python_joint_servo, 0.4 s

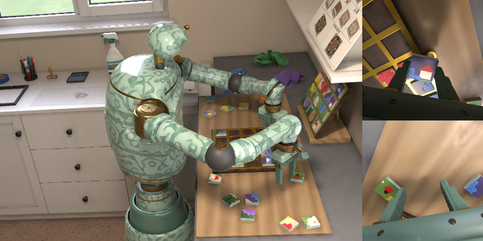R joints 93 40 -86 87 -130 110 51, 551 -232 72, -1 -1 -100, -64 -77 2, 64. L joints 76 12 -62 86 118 -140 -7, 515 44 74, 0 -1 -100, 82 -58 0, 46. Torso joints 290. Base. Camera 433 -1594 1099, -15 85 -50, 99 13 -8
right.servo_j([1.631, 0.698, -1.509, 1.519, -2.271, 1.921, 0.895])
right.gripper.move(0.064)
left.servo_j([1.323, 0.208, -1.076, 1.498, 2.065, -2.448, -0.130])
left.gripper.move(0.046)
torso.move(0.290)
base.move(0.000, 0.000, 0.000)

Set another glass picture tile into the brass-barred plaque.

right.servo_j([1.709, 0.765, -1.636, 1.168, -2.131, 1.812, -0.127])
left.servo_j([1.315, 0.022, -1.149, 1.520, 2.063, -2.452, -0.487])
left.gripper.move(0.044)
torso.move(0.291)
